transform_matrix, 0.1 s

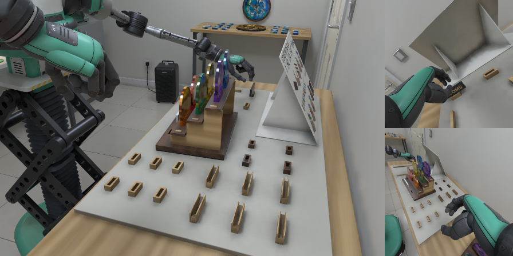R 506 -427 318, -24 31 -92, 82 58 -1, 32, tips 15 23 125, 24 71 125, 6 70 125, -10 40 66, -21 39 60. L 628 426 78, 47 0 -89, -89 0 -47, 11, tips 19 -55 118, 21 -82 126, 4 -79 126, -10 -40 66, -22 -39 59. Base. Camera 825 -826 501, -28 84 -46, 95 32 1
right matrix: -0.529 0.815 -0.235 0.506 0.754 0.579 0.310 -0.427 0.389 -0.014 -0.921 0.318; gripper: 0.032; thumb: 0.015 0.023 0.125; index: 0.024 0.071 0.125; middle: 0.006 0.070 0.125; ring: -0.010 0.040 0.066; little: -0.021 0.039 0.060
left matrix: 0.003 -0.885 0.465 0.628 -1.000 -0.005 -0.002 0.426 0.004 -0.465 -0.885 0.078; gripper: 0.011; thumb: 0.019 -0.055 0.118; index: 0.021 -0.082 0.126; middle: 0.004 -0.079 0.126; ring: -0.010 -0.040 0.066; little: -0.022 -0.039 0.059
base: 0.000 0.000 0.000

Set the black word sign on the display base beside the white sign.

right matrix: -0.529 0.815 -0.235 0.505 0.754 0.579 0.311 -0.427 0.390 -0.013 -0.921 0.318; gripper: 0.033; thumb: 0.015 0.023 0.124; ring: -0.010 0.040 0.065
left matrix: -0.001 -0.883 0.470 0.648 -1.000 0.001 -0.001 0.443 0.000 -0.470 -0.883 0.067; index: 0.021 -0.082 0.125; ring: -0.010 -0.041 0.066
